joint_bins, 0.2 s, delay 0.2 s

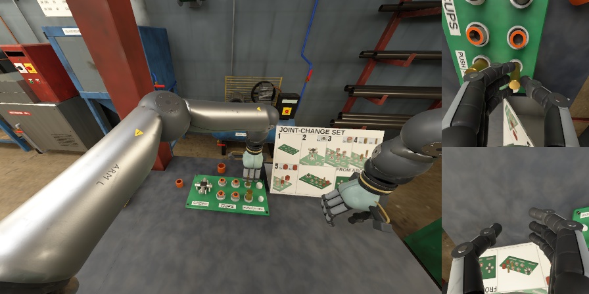R joints 142 63 -130 131 -82 21 69, 395 -326 131, 0 0 -100, 13 99 0, 42, tips 0 -30 145, 23 29 147, 0 29 146, -23 29 147. L joints 109 -10 -118 62 -70 31 -17, 587 -76 64, 0 -1 -100, 100 -1 0, 14, tips 0 16 145, 23 -9 146, 0 -16 148, -23 -10 146. Torso joints 652. Base. Head 6 37. Camera 141 6 561, 79 8 -61, 10 -100 0

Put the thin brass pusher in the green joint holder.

128 128 128 128 128 128 128 86 128 128 128 128 128 128 128 128 128 128 128 128 127 127 127 127 128 128 127 0 128 128 128 128 128 128 128 128 128 128 128 128 128 128 128 128 128 128
